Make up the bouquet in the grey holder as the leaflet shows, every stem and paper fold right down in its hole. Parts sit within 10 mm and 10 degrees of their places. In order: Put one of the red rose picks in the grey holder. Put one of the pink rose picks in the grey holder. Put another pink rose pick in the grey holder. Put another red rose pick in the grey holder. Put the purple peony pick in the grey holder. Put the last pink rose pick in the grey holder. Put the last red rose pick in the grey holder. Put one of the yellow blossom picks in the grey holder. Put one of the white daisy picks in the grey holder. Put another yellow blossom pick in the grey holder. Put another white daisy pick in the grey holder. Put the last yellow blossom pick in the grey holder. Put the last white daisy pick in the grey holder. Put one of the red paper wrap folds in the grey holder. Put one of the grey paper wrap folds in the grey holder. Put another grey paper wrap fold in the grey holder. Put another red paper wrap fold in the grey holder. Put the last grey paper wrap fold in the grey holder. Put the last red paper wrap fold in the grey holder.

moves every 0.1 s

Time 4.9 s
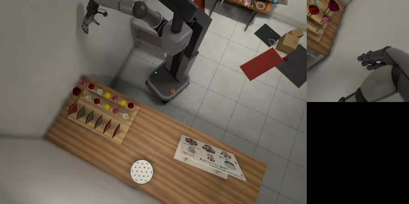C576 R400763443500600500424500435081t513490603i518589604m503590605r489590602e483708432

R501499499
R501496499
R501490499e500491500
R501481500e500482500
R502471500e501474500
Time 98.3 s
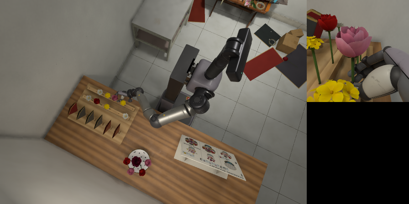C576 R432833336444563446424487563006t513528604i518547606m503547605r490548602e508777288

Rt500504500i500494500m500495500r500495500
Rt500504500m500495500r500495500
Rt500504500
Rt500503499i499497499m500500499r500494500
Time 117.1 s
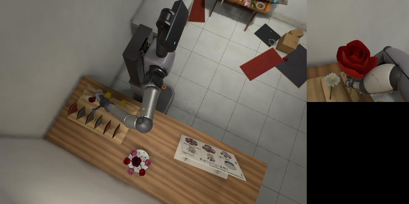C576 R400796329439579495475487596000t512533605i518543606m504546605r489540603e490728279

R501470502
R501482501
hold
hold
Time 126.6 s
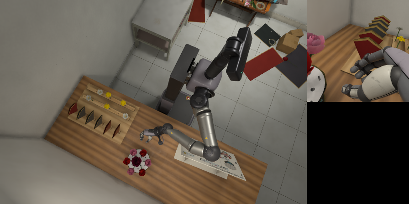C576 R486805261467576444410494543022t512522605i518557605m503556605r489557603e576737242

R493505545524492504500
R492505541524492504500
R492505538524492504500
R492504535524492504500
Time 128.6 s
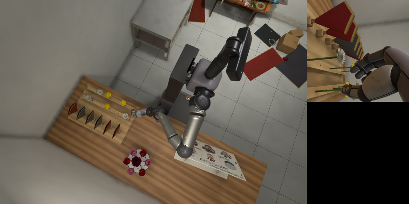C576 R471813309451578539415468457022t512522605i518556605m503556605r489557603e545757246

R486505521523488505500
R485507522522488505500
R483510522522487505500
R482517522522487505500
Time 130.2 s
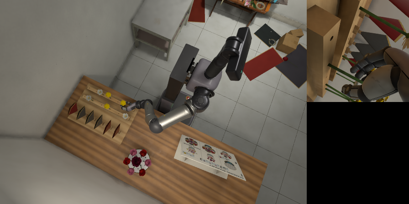C576 R446835328426541554439493421022t512522605i518556605m503556605r489557603e507760279

hold
R501499501
hold
Rt500506500i500496500m500495500r500495500
Rt500507500i500495500r500494500
Ri500495500m500494500r500494500
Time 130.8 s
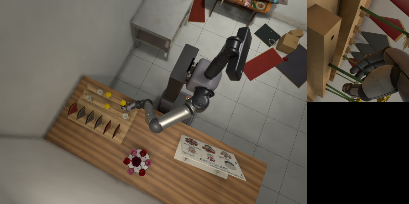C576 R446835328426541554439493421015t512526605i518554605m503553606r489554603e507760280

Rt500507500i500494500m500494500r500494500
Rt500506500i500495500m500494500r500494500
Rt500506500i500494500m500494500r500494500
R501498500t500506500i500494500m500494500r500494499
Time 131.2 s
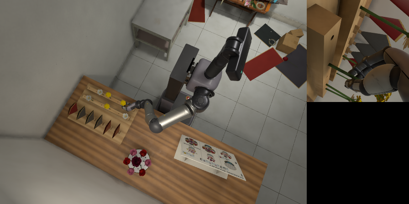C576 R446835328426541554439493421002t512533605i518548606m503546606r489547603e507760280

R501495500i500494500r500495499
R501490500t501508498i500496499m500498499
R501483500t501513495i499493497m500497498r500495500
R501478500t502518492i499491495m500497497
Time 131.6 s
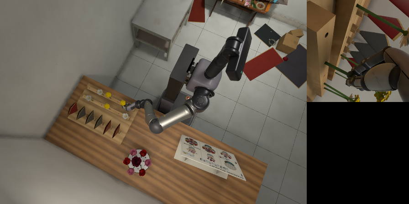C576 R446833328426541554439493421000t513537605i518545606m503543605r489542602e507759278

R502475501i499490495
R501474501t502515494i499489495m500496498
R501478500
R501483500500500501500r501497499
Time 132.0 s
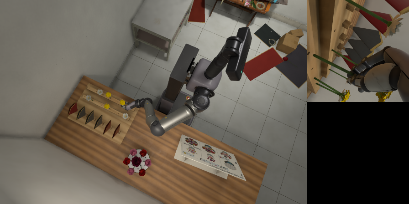C576 R446825328426541554439493421000t513539604i518545605m503542604r489539602e509755275

hold
Ri499488496
Rt502515494
Ri498488495
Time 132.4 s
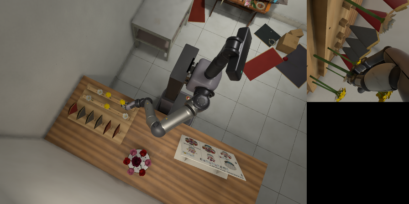C576 R446823328426541554439493421000t513539604i519545606m503541604r490537602e510754274

hold
hold
R501488500500499500500
R500476498501498501500
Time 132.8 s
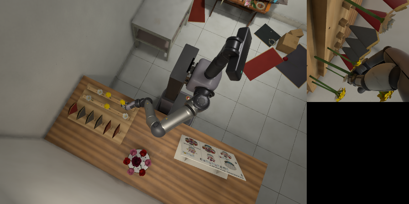C576 R446823328426541554439493421000t512539604i516545605m503541604r490537602e510754273

R498462491
R498454482502497502500
R500450468503496502500
R505451456503495503500i501490496
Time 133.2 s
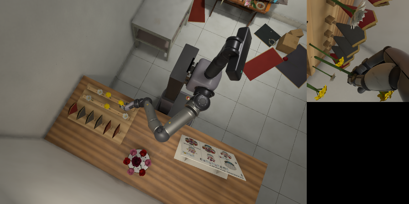C576 R445810323424539552442493419000t512539604i516545605m503541604r490537602e516751265

R511453446503494503500
R516456441504494504500
R520459439505494504500i500489496
R522461438505493505500i499489495
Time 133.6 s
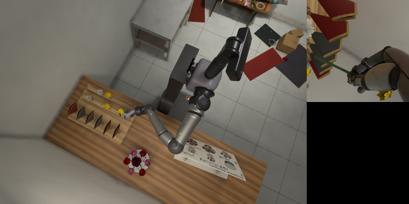C576 R448796305419534548447495415000t512540604i518545606m503541604r490537602e536755249

R524463438505492505500
R525464437505492506500
R526465436506492506500
R526466435506493505500t502516493
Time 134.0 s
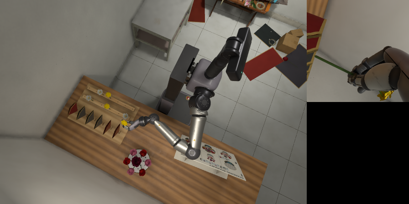C576 R455784285414527543455498411000t512540604i516545605m503541604r490537602e560762242

R526466435507494505500
R526467435507495504500
R526469434506497504500
R526470433506498502500
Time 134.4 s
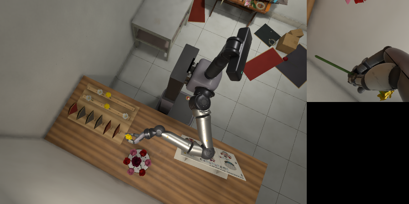C576 R463774264411520540460503409000t512540604i516545605m503541604r490537602e580763243

R526471432506501501500
R525472431506503500500
R524474431506505500500
R522475431505506499500
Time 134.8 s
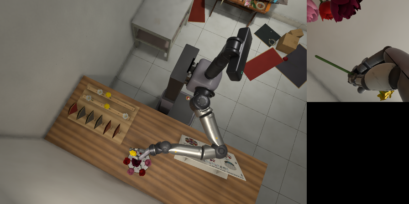C576 R471766242412518543458509410000t512540604i516545605m503541604r490537602e593750245

R519478432504507499500
R516482432504508498500
R511490431503509497500
R507500432503509496500
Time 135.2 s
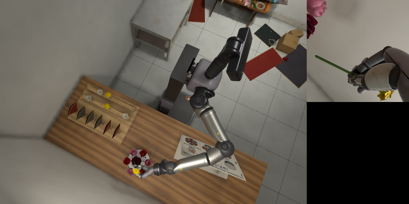C576 R476761220416518551451514414000t512540604i516545605m503541604r490537602e589726248

R501516438503509495500
R496532446503509495500
R491549460502508496500
R489560473502507496500
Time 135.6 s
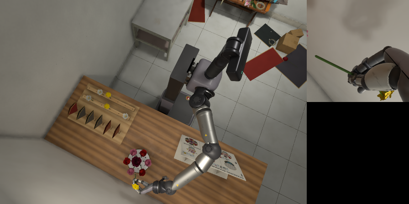C576 R476769202423519560443520420000t512540604i516545605m503541604r490537602e572728245

R489567488501506496500
R490568499501506496500
R493563507501505497500
R496557511500504498500
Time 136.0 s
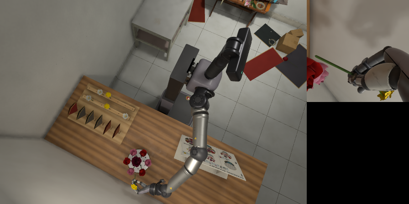C576 R473791200428521566439524425000t512540604i516545605m503541604r490537602e560742242

R499548513500503498500
R501539513
R501529511
R502521509500501499500
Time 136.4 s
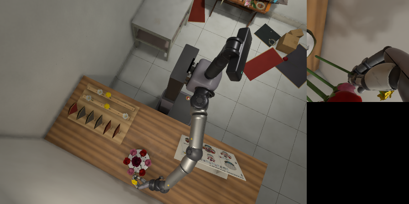C576 R472805203430522568437525426000t512540604i516545605m503541604r490537602e557749242

hold
hold
hold
hold
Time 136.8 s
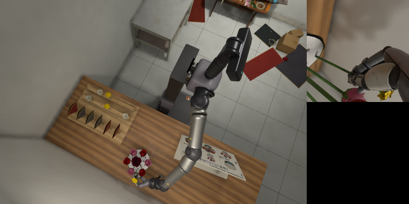C576 R473808204430522568437526427000t512540604i516545605m503541604r490537602e556751242

hold
R506501501
R509503500
R510503500
R506502501
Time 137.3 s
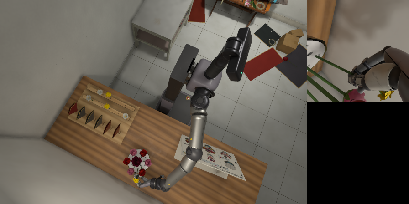C576 R475809204430522568437526427000t512540604i516545605m503541604r490537602e557751242

R503503502
R501504504
R501506505
R501508506
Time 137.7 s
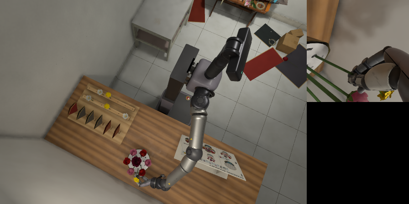C576 R475811205430522568437526427000t512540604i516545605m503541604r490537602e558752242

R501511507
R500513508
R500515509
R500515509
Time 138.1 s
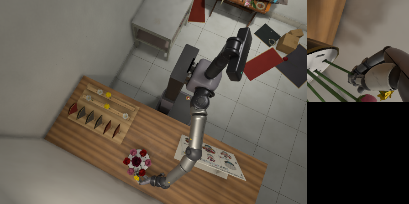C576 R475815207430522568437526427000t512540604i516545605m503541604r490537602e557753242

R501512507
R501509506
hold
hold
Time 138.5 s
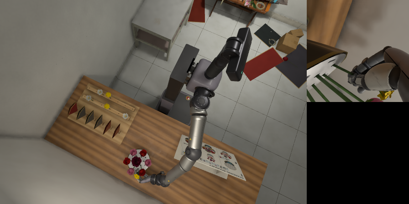C576 R475819208430522568437526427000t512540604i516545605m503541604r490537602e557755242

hold
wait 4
Rt502510496i501492497m501498499
hold
hold
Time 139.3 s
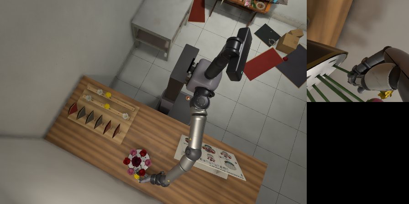C576 R475819209430522568437526427000t512540604i518545605m503542604r490537602e557755242

Rt501505498i499496499m500499500
Rt499500500i499500500m499500500
R502499500t499499500i499501500m499501500r500502500e495498501
R503499499t500498500i499502500m500503500r500503500e496499501
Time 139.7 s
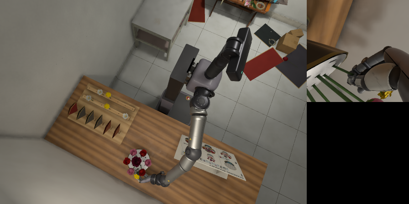C576 R475819208430522568437526427000t512538604i517547606m503542605r490537602e557755242

R505498497t500497499i499503499m500504499r500505500
R509497494t500490500i500507499m500508500r499514502
R515496489t500485500i500510499m500511500r499517501
R522496483i501508500m500510501r500512500
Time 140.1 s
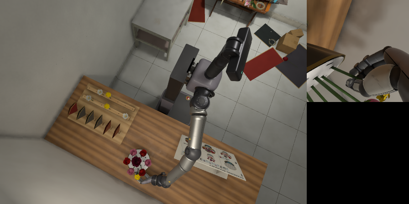C576 R477818206430522568437526427008t512531604i517553605m503550604r489549603e557755242

R527494478i501504500m500507500r500508499
R529490477t500496500m501504500
R525480480m501501500
R519469486
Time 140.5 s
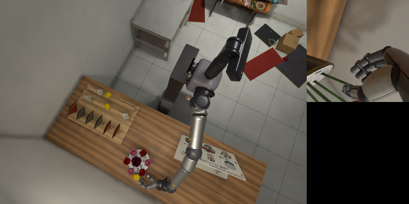C576 R485816199430522568437526427022t512523604i518557605m503557605r489557602e559756242

R513455491
R509444495
R505436498
R503433500
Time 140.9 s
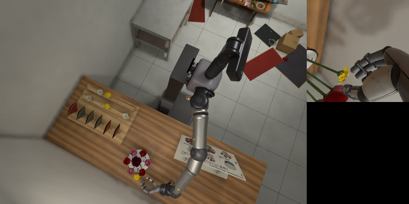C576 R489801196430523568437526427022t512522604i518557605m504556605r489557602e563745241

R501435501
R500439501
R500446501e503470507
R500453502
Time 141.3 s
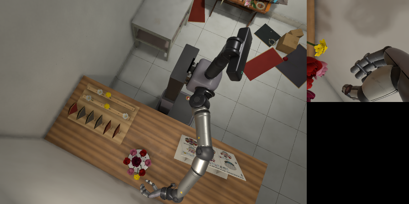C576 R489782196430523568437526427022t512522604i518557605m504556605r489557602e567733243

R500461502
R500468502
R501479501
hold
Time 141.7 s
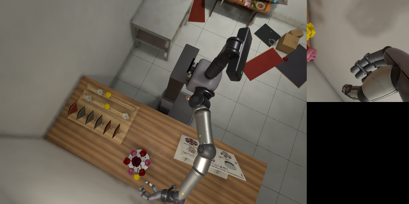C576 R489771196430523568437526427022t512522604i518557605m504556605r489557602e568727245

R501495501
hold
hold
hold
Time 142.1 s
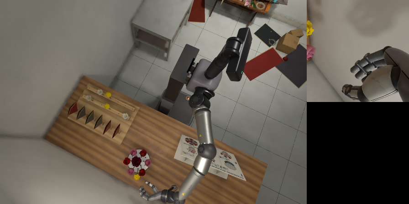C576 R489770196430522568437526427022t512522604i518557605m504556605r489557602e568727245

B497500500
B490500500
B480500500
B469500500
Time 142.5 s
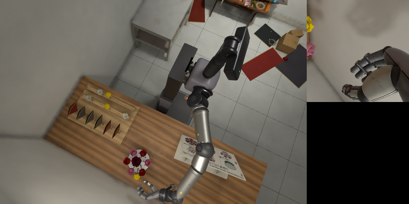C576 R485770198430522568437526427022t512522604i518557605m504556605r489557602e564727247

B459500500
B450500500
B443499500
B438499500
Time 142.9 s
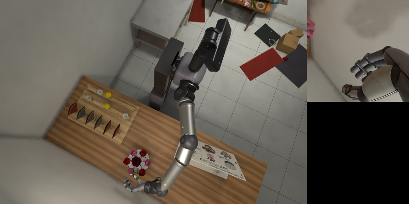C576 R464770209430522568437526427022t512522604i518557605m504556605r489557602e545727256

B435500500
B433500500
B433500500
B435499500
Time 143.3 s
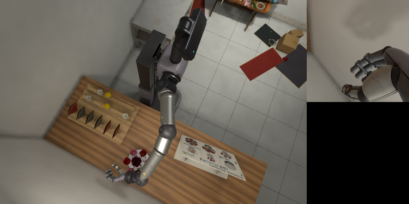C576 R438770221430522568437526427022t512522604i518557605m504556605r489557602e520727269

B438499500
B444500500
B451500500
B459500500
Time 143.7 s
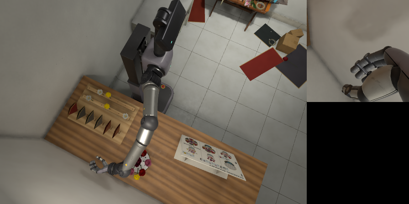C576 R416770232430523568437526427022t512522604i518557605m504556605r489557602e498727279

B468500500
B479500500
B490500500
hold
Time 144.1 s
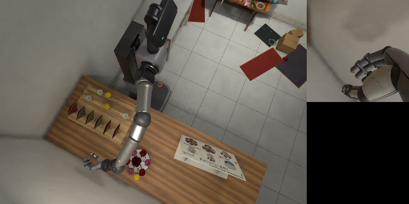C576 R409770235430523568437526427022t512522604i518557605m504556605r489557602e489727284

hold
hold
hold
R504499508
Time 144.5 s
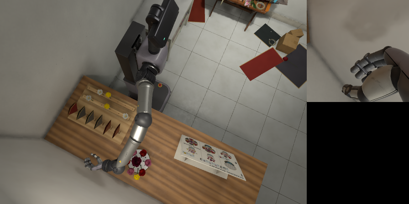C576 R410770235430522568437526427022t512522604i518557605m504556605r489557602e489727284

R511500515
R520506523
R526515530500500501500
R531527536500499501500
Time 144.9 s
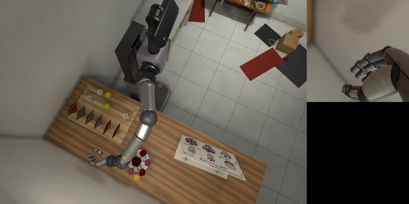C576 R416773242430522568437525427022t512522604i518557605m504556605r489557602e496723285

R533536539500499502500
R534542541499499503500
R535545542499499503500e542514506
R535546543498499504500e542519507
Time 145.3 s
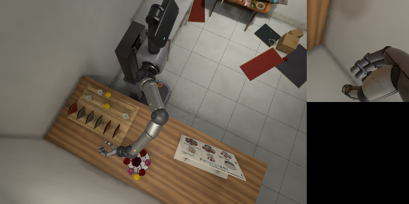C576 R426786254428520567437523425022t512522604i518557605m504556605r489557602e510725288

R535547543496498504500e542523509
R535546543494498503500e543527511
R536545543491498502500e544529515
R537544542488499501500e543529518
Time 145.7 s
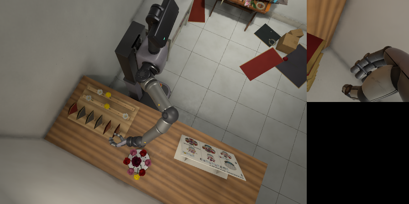C576 R437801267426522563439515422022t512522604i518557605m504556605r489557602e524732291

R538543543486500500500
R539540543485500500500
R539537543485500499500
R537533542487500499500
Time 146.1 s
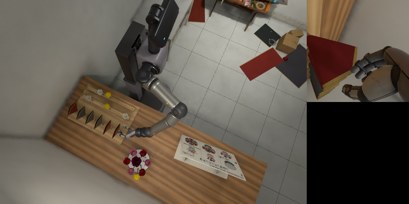C576 R450814280425532558439503421022t512522604i518557605m504556605r489557602e538741299

R533530539489501499500
R527526535491501499500
R521523531493501499500
R515520526
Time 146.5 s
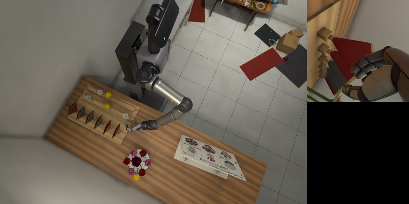C576 R458823290426538555439495421022t512522604i518557605m504556605r489557602e546748308

R510517521497500499500e508511510
R506511514498500500500
hold
hold
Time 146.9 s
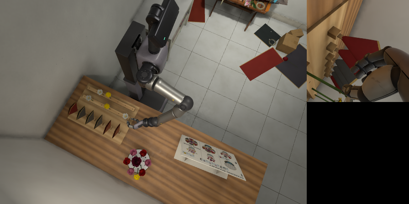C576 R460827294426540554439494421022t512522604i518557605m504556605r489557602e548751311

hold
hold
R498506505499501499500
R494513510
R486517516
